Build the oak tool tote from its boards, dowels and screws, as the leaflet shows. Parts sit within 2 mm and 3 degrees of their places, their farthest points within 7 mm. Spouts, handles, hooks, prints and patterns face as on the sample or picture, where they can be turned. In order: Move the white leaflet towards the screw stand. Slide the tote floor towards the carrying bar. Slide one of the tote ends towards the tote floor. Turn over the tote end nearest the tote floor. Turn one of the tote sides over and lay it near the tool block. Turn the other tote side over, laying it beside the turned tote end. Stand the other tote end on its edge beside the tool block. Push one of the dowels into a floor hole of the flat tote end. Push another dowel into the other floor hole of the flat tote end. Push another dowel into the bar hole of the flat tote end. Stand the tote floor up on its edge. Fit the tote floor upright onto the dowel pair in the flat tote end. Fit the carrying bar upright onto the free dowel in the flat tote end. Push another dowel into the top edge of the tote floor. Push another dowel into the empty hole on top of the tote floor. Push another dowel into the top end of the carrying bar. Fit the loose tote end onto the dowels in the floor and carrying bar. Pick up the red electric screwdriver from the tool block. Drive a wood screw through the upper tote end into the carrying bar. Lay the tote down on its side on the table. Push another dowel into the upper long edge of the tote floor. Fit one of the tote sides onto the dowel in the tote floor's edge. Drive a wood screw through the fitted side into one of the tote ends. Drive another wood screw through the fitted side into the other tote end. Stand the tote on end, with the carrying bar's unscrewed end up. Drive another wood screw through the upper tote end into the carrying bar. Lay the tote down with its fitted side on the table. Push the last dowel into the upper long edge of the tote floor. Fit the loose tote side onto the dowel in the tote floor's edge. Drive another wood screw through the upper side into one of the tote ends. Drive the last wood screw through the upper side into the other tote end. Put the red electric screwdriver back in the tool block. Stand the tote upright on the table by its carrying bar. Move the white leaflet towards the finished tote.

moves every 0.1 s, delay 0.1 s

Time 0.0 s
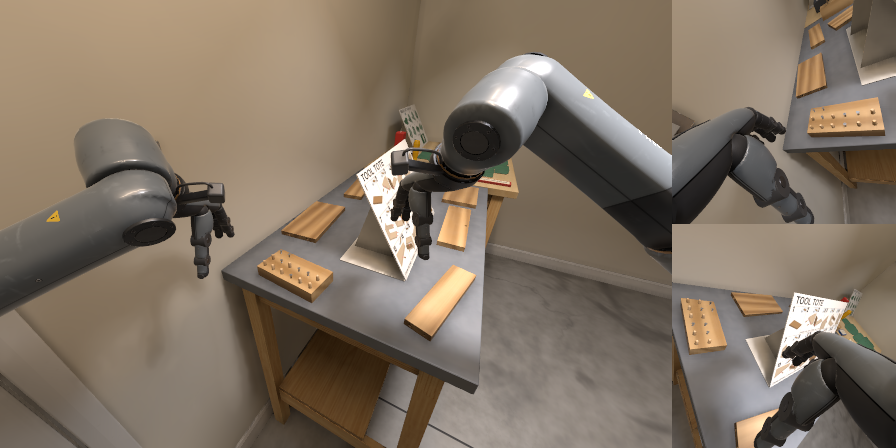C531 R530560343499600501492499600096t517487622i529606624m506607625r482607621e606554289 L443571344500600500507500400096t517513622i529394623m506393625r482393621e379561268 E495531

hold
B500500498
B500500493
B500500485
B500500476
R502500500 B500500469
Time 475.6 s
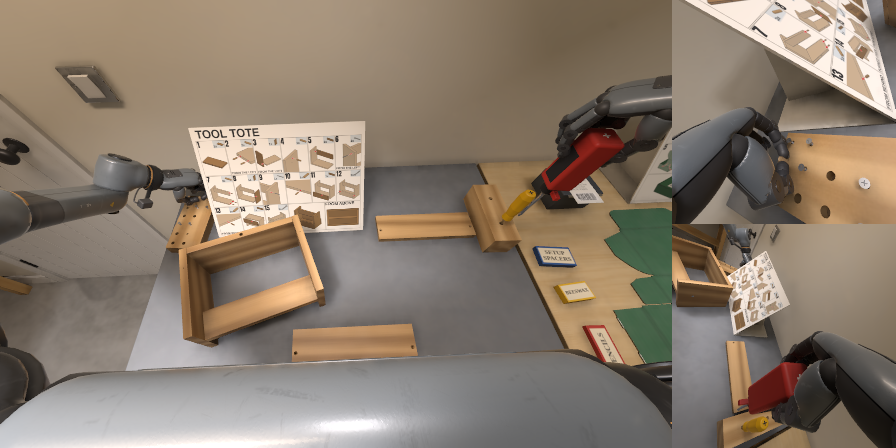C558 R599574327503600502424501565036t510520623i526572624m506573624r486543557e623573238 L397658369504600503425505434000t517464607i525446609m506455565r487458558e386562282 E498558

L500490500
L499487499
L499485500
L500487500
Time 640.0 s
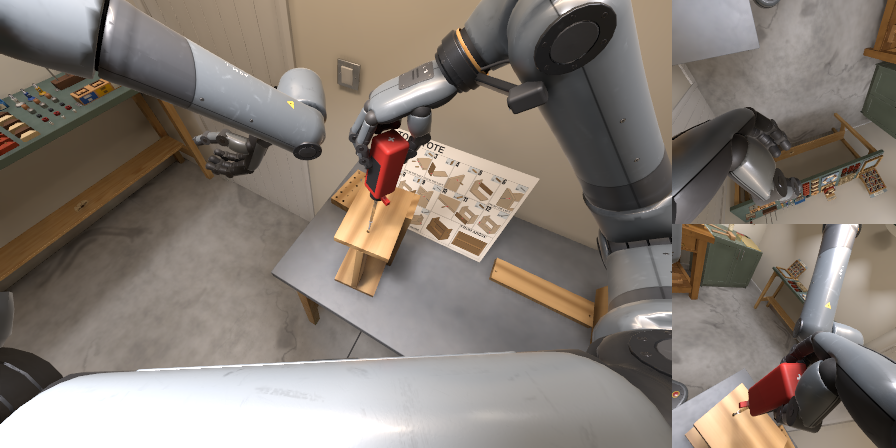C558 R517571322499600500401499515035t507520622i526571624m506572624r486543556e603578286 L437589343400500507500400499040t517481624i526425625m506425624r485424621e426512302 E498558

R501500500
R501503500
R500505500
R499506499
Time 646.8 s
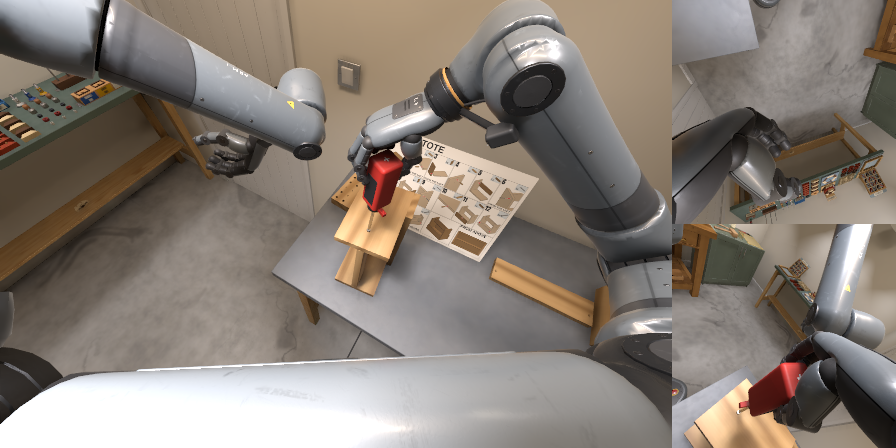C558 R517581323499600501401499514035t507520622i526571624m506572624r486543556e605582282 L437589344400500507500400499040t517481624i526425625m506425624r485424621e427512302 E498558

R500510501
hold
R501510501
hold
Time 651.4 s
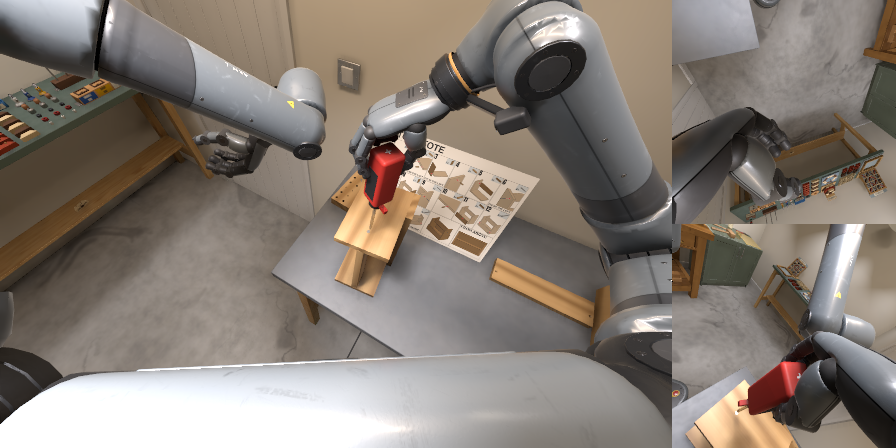C558 R517577322499600500401499515035t509520622i526572625m506572624r486543557e604580283 L437589343400500507500400499040t517481624i526425625m506425624r485424621e426512301 E498558

R499470498501498500500
R499456499
R499449500
R499446500
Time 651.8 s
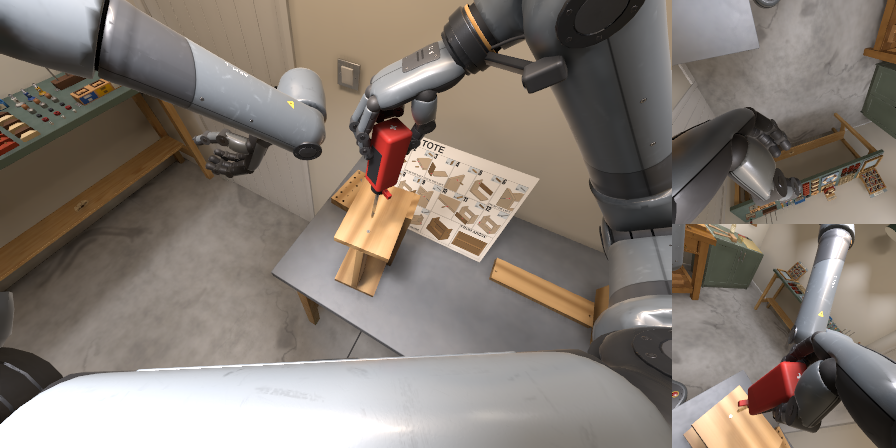C558 R517563322499600501401499514035t509520622i526572625m506572624r486543557e603575289 L437589343400500507500400499040t517481624i526425625m506425624r485424621e426512302 E498558

R500448500
R500456500t509541485m500480492
R500468499e496476509
R500483499e502485502
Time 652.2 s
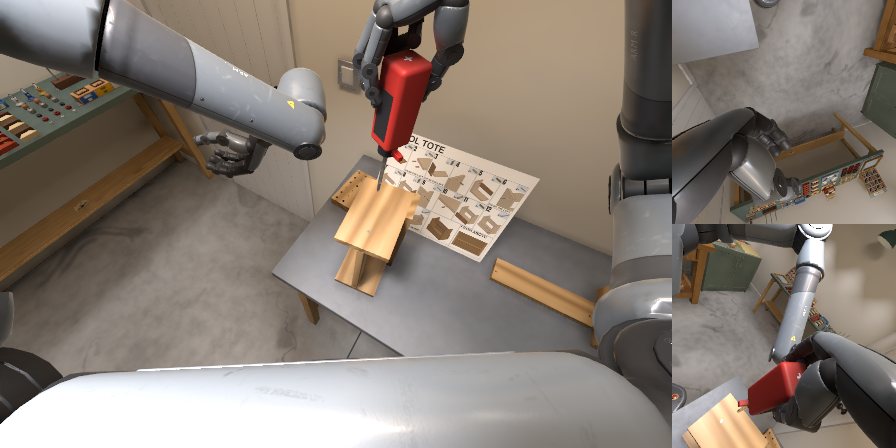C558 R517543322499600501401499513035t509520622i526572625m506572624r486543557e598562298 L437589343400500507500400499040t517481624i526425625m506425624r485424621e427512302 E498558

hold
hold
R500499500
Rt508541485
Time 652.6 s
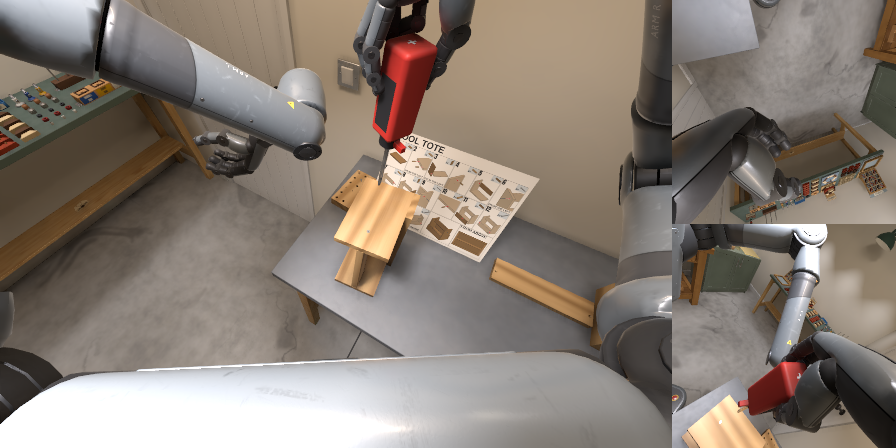C558 R517541322499600501401499514035t509520622i526572625m506572624r486543557e598558298 L437589343400500507500400499040t517481624i526425625m506425624r485424621e426512302 E498558

R499502499e499504501 L499504499e500503500
R500509499e499510500 L499510499e500510500
R500516499e500517500 L500517499e500517500
R500522500e501521499 L501523500e501522501
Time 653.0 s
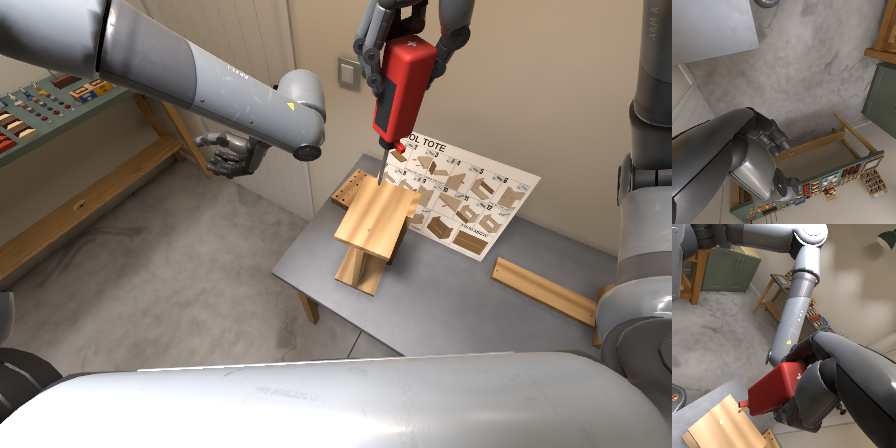C558 R517541322499600501401499514035t508520622i526571625m506572624r486543557e599558298 L437589343400500507500400499040t517481624i526425625m506425624r485424621e427511302 E498558

R500525500e501524499 L501526501e501524502
R500523500e501522499 L500524500e500522501
R500520500e500520500 L499520500e500520500
R500519499e500519500 L499519499e500519499
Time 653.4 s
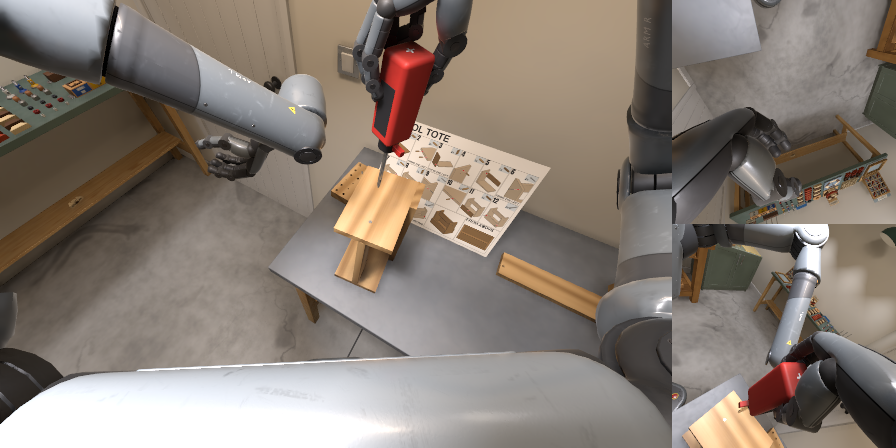C558 R517543322499600501401499514035t508520622i526571625m506572624r486543557e599558297 L437591343400500507500400500040t517481624i526425625m506425624r485424621e427512302 E498558

R500518499e499520501 L500519499e500520499
R500519499e499520501 L500520499e499521500
R500519499e500520500 L500519500e499520500
R500519500e500519500 L500519500e500519500
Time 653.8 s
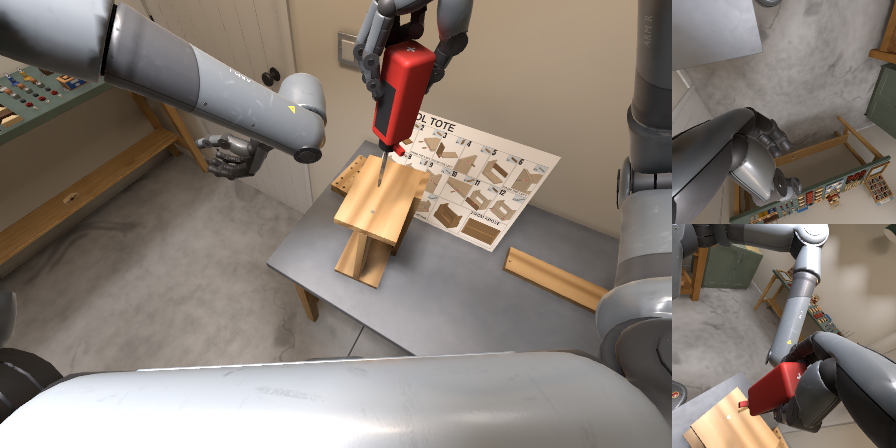C558 R517543322499600501401499514035t508520622i526571625m506572624r486543557e599558298 L437591343400500507500400499040t517481624i526425625m506425624r485424621e427512302 E498558

R500518500e500519500 L500519500e500519500
R500517499e500518501 L500518499e500519500
R499514499e499516502 L500516499e499518498
R499509499e498512503 L500510499e499513498
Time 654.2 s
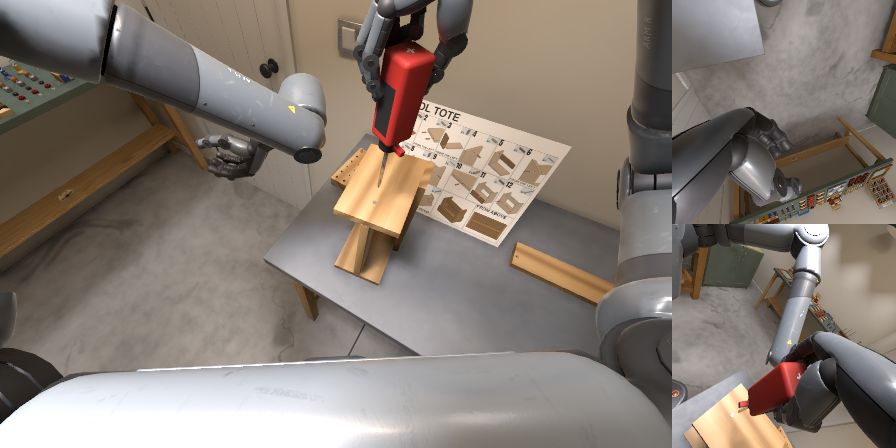C558 R517543322499600501401499514035t508520622i526571625m506572624r486543557e599558298 L437590343400500507500400499040t517481624i526425625m506425624r485424621e427512302 E498558

hold
hold
R500499499
hold
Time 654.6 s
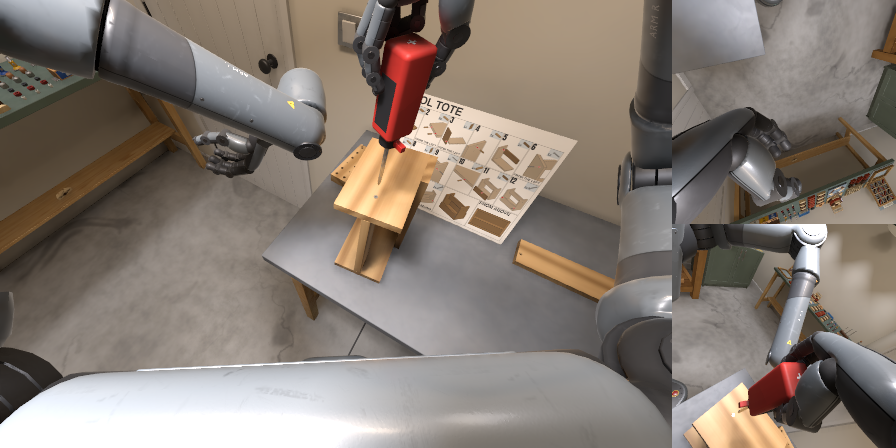C558 R517541322499600501401499514035t508520622i526571625m506572624r486543557e598558298 L437589343400500507500400499040t517481624i526425625m506425624r485424621e427512301 E498558

hold
R514499505500505500500
R529499510500511500500
R541499513500516500500e533493469
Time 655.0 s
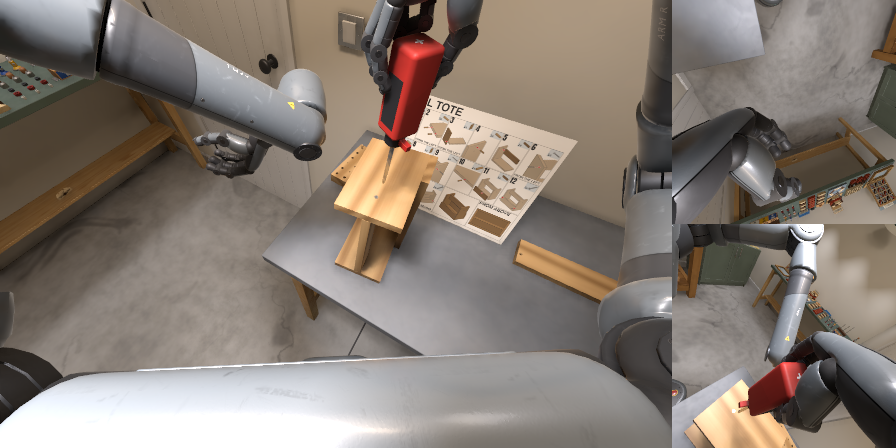C558 R521541324499600501402499519035t508520622i526571625m506572624r486543557e600559297 L437589343400500507500400499040t517481624i526425625m506425624r485424621e427512301 E498558

R548499514500518500500e534490464
R551498515500519499500 L501499499
R549499516500519499500
R547499518500520499500
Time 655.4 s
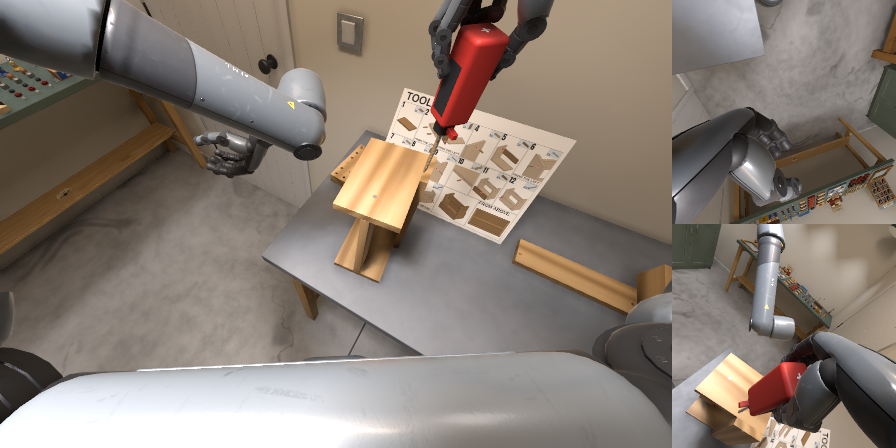C558 R541541330499600501410499544035t508520622i526571625m506572624r486543557e611557284 L437589344400500507500400499040t517481624i526425625m506425624r485424621e426512302 E498558

R547499518499520499500
R548501517499520499500t508541485m500480491
R549506516500519499500
R547516515500518499500
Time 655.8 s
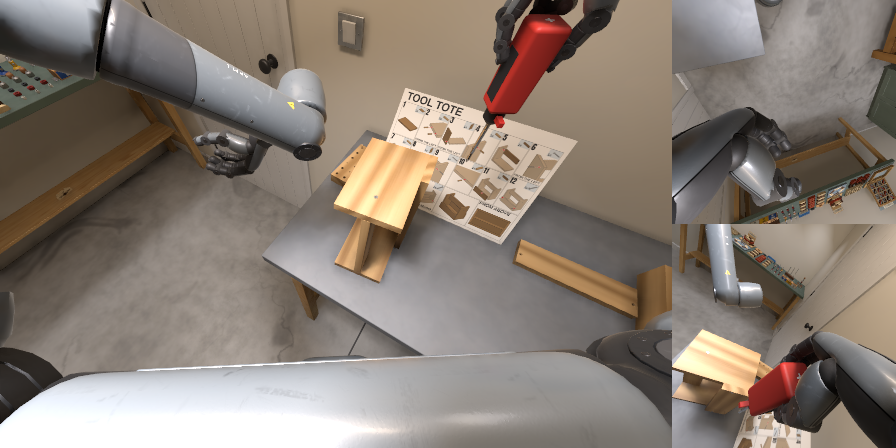C558 R562542338499600500427500568035t507520622i526571625m506572624r486543557e618557273 L437589343400500507500400499040t517481624i526425625m506425624r485424621e427512302 E498558

R543528514500517499500
R535539512500514500500
R528546510500512500500
R524548509500510499500
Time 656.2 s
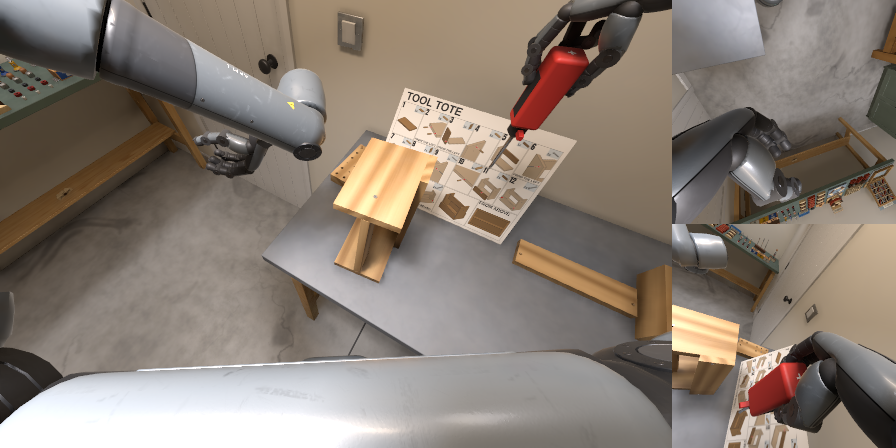C558 R579555343499600500444499583035t507520622i526571625m506572624r486543556e621564264 L437589344400500507500400499040t517481624i526425625m506425624r485424621e426512302 E498558

R523546508500509499500
R519538506500508499500
R514528504500506499500
R507514502
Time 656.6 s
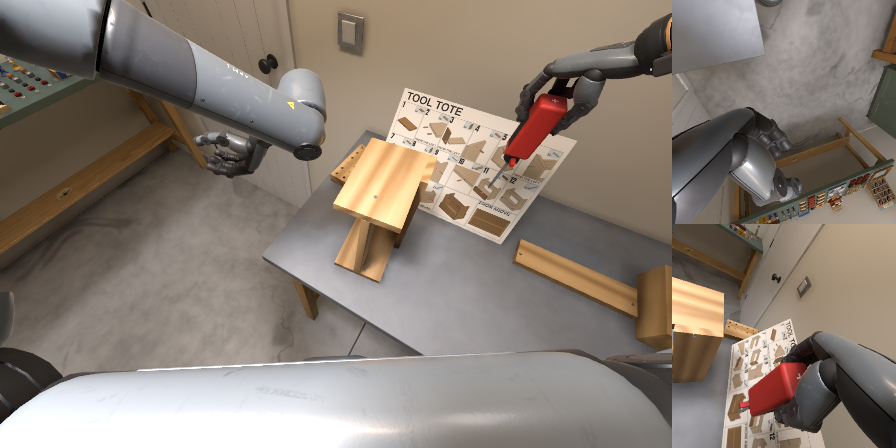C558 R588573347500600500456500590035t507520622i526571625m506572624r486543556e620574255 L437589343400500507500400499040t517481624i526425625m506425624r485424621e426512302 E498558

R501504500500501500500
hold
hold
hold
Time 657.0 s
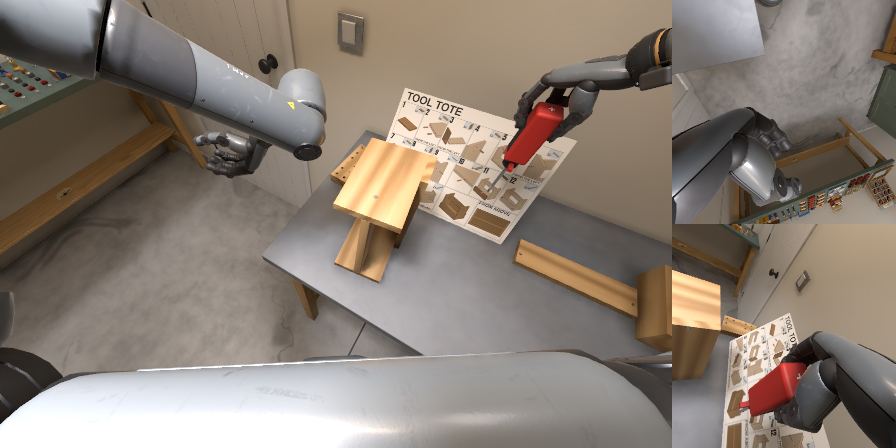C558 R589576347500600500457500590035t507520622i526571625m506572624r486543556e620576253 L437589343400500507500400499040t517481624i526425625m506425624r485424621e427512302 E498558

hold
L501502500501500499500
L507511504503501494500
L519525510506501485500
L533538516510501474500e488522506
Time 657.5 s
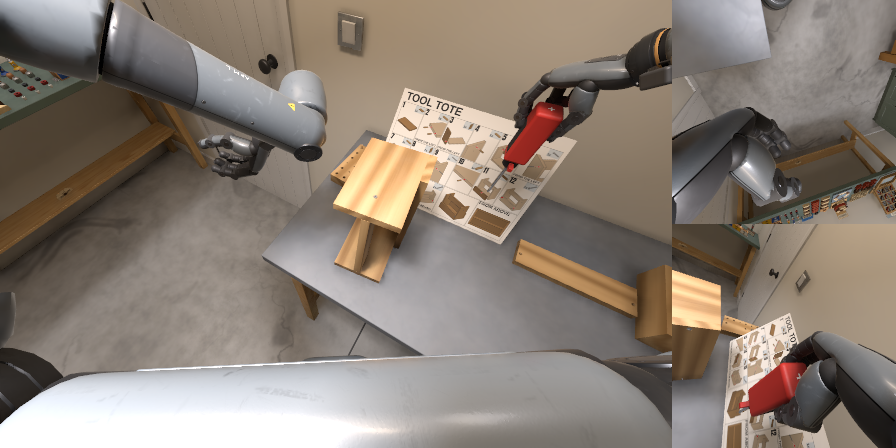C558 R589576347500600500457500590035t507520622i526571625m506572624r486543556e620576253 L439593345401507508493400496040t517481624i526425625m506425624r485424621e426513302 E498558

R500499500 L547546521513500465500e482531507
L557546525514499459500e481534506
L562537527514497457500e481534504
L561525526513495457500e480534501
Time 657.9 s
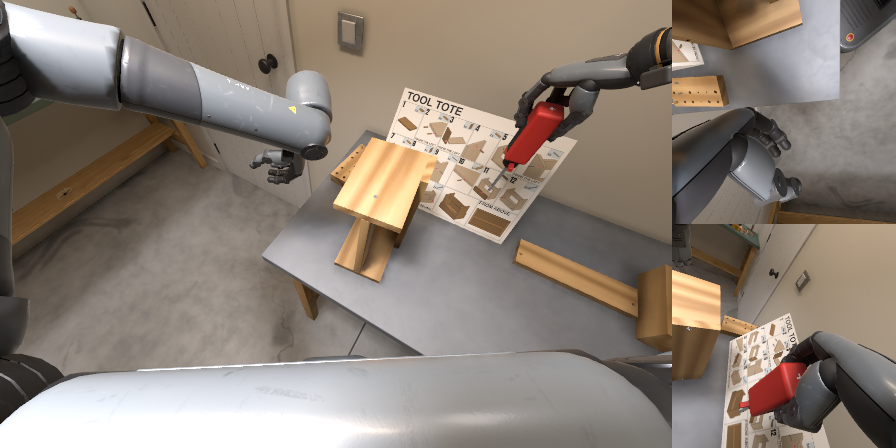C558 R589576347500600500457500590035t507520622i526571625m506572624r486543556e620576253 L461613354416553512445419479040t517481624i526425625m506425624r485424621e421524305 E498558

L553512524511494462500e482530499
L540504519508495470500e485525498
L524500513506497480500
L510499506503498490500
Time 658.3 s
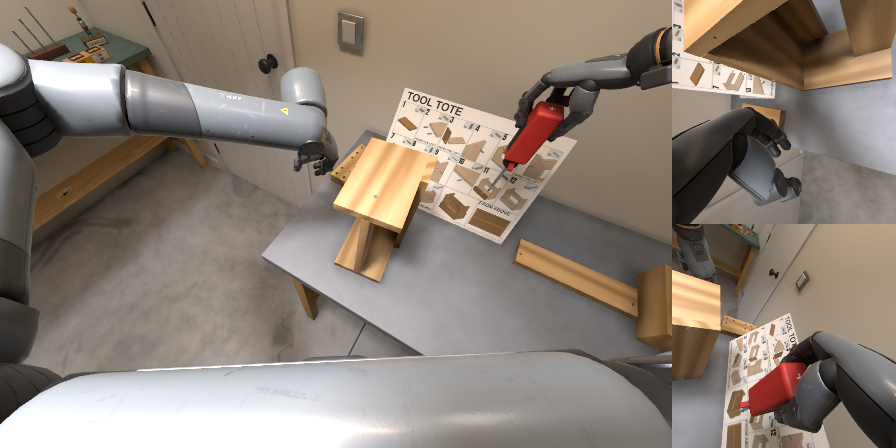C558 R589576347500600500457500590035t507520622i526571625m506572624r486543556e620576253 L483619363450585515417457465040t517481624i526425625m506425624r485424621e415537305 E498558

hold
hold
hold
L501500501501500498500
L508499505502499493500
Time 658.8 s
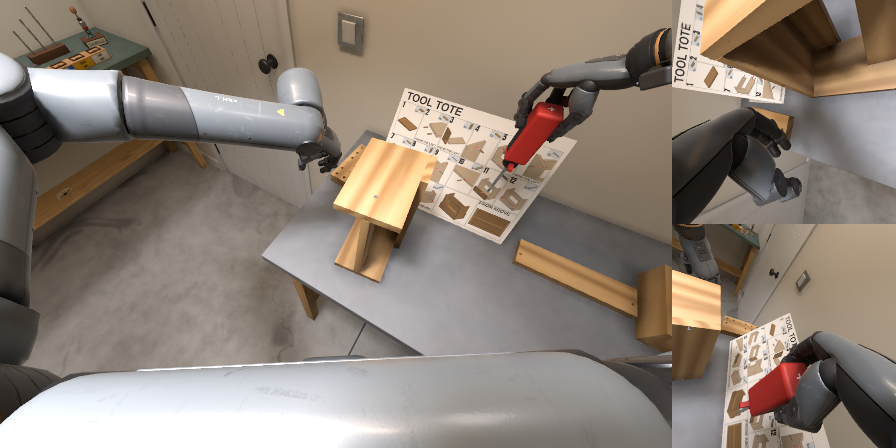C558 R589576347500600500457500590035t507520622i526571625m506572624r486543556e620576253 L485619364454587516415462464040t517481624i526425625m506425624r485424621e413539305 E498558

L518496510503497484500
L526490516505496476500
L530484521506495469500
L530475524507494464500
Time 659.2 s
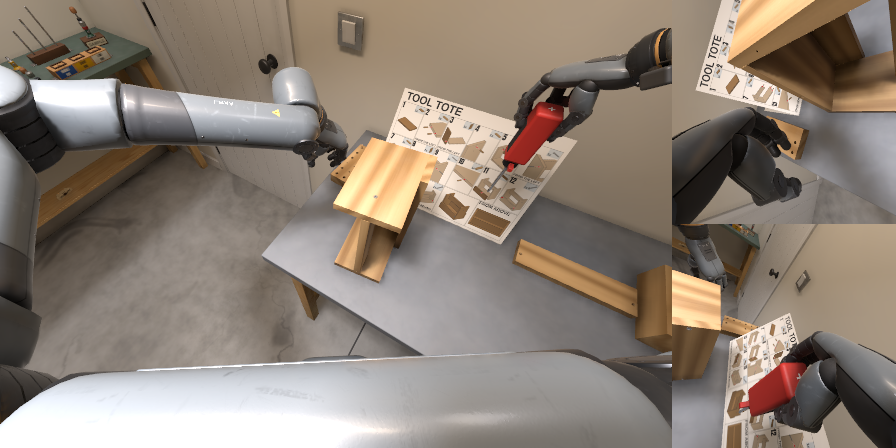C558 R589576347500600500457500590035t507520622i526571625m506572624r486543556e620576253 L493617368473595519410483459040t517481624i526425625m506425624r485424621e411543304 E498558

L525468525507494462500
L516464522507496463500e485524490
L508463518506497466500e486522489
L501467513505498472500e488518490
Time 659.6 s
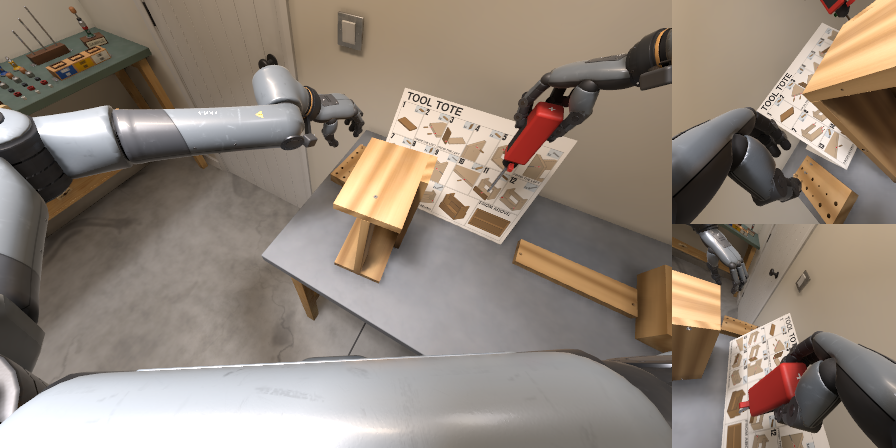C558 R589576347500600500457500590035t507520622i526571625m506572624r486543556e620576253 L506604378522594527418533453040t517481624i526425625m506425624r485424621e405553301 E498558

L498476508504499480500e491513492
L498485504503500489500e495509495
Le498504498
hold
